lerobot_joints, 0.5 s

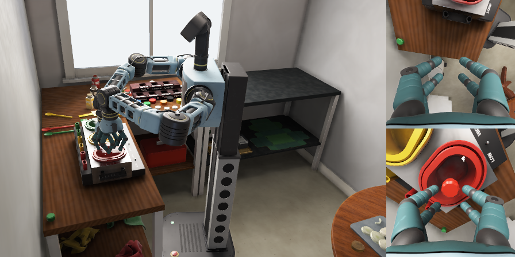R joints 97 -8 -111 65 -75 72 94, 474 96 159, 1 2 -100, -90 43 0, 41, tips 19 -28 131, 19 29 131, -19 28 131, -19 -28 131. L joints 112 69 -104 116 -80 93 -108, 418 281 278, -1 0 -100, -90 -43 1, 31, tips 18 23 131, 19 -24 131, -19 -23 131, -19 23 131. Torso joints 751. Base. Camera 258 1417 1013, -12 -86 -49, -99 10 6
{"right_j1.pos": 96.6, "right_j2.pos": -7.7, "right_j3.pos": -110.9, "right_j4.pos": 64.8, "right_j5.pos": -74.7, "right_j6.pos": 72.2, "right_j7.pos": 94.4, "right_grip.pos": 37, "right_thumb_x.pos": 19.0, "right_thumb_y.pos": -28.5, "right_thumb_z.pos": 130.8, "right_index_x.pos": 18.6, "right_index_y.pos": 28.6, "right_index_z.pos": 130.7, "right_middle_x.pos": -18.6, "right_middle_y.pos": 27.8, "right_middle_z.pos": 130.6, "right_ring_x.pos": -18.6, "right_ring_y.pos": -28.1, "right_ring_z.pos": 130.8, "left_j1.pos": 112.0, "left_j2.pos": 68.9, "left_j3.pos": -103.6, "left_j4.pos": 116.4, "left_j5.pos": -79.7, "left_j6.pos": 92.9, "left_j7.pos": -108.0, "left_grip.pos": 27, "left_thumb_x.pos": 18.3, "left_thumb_y.pos": 23.3, "left_thumb_z.pos": 131.0, "left_index_x.pos": 18.6, "left_index_y.pos": -23.6, "left_index_z.pos": 130.7, "left_middle_x.pos": -18.6, "left_middle_y.pos": -23.0, "left_middle_z.pos": 130.9, "left_ring_x.pos": -18.6, "left_ring_y.pos": 23.4, "left_ring_z.pos": 131.0, "t1.pos": 751.1, "forward.pos": 0.0, "left.pos": 0.0, "turn_left.pos": 0.0}

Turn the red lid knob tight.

{"right_j1.pos": 95.1, "right_j2.pos": -4.5, "right_j3.pos": -108.0, "right_j4.pos": 71.0, "right_j5.pos": -77.7, "right_j6.pos": 73.8, "right_j7.pos": 21.9, "right_grip.pos": 37, "right_thumb_x.pos": 18.9, "right_thumb_y.pos": -28.4, "right_thumb_z.pos": 130.8, "right_index_x.pos": 18.6, "right_index_y.pos": 28.5, "right_index_z.pos": 130.6, "right_middle_x.pos": -18.6, "right_middle_y.pos": 28.2, "right_middle_z.pos": 130.7, "right_ring_x.pos": -18.6, "right_ring_y.pos": -28.4, "right_ring_z.pos": 130.9, "left_j1.pos": 111.9, "left_j2.pos": 68.9, "left_j3.pos": -103.7, "left_j4.pos": 116.4, "left_j5.pos": -79.8, "left_j6.pos": 92.7, "left_j7.pos": -108.0, "left_grip.pos": 28, "left_thumb_x.pos": 18.3, "left_thumb_y.pos": 23.3, "left_thumb_z.pos": 131.0, "left_index_x.pos": 18.6, "left_index_y.pos": -23.7, "left_index_z.pos": 130.6, "left_middle_x.pos": -18.6, "left_middle_y.pos": -23.4, "left_middle_z.pos": 131.0, "left_ring_x.pos": -18.6, "left_ring_y.pos": 22.5, "left_ring_z.pos": 130.5, "t1.pos": 752.4, "forward.pos": 0.0, "left.pos": -0.1, "turn_left.pos": 0.0}
